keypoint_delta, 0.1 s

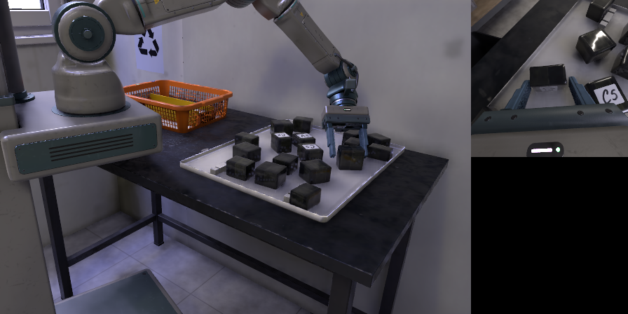R 289 339 869, 0 72 -70, -100 0 -1, 68. Base. Camera 379, 1 38 92, 100 -3 0

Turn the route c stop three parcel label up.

R500500499498499498498499499
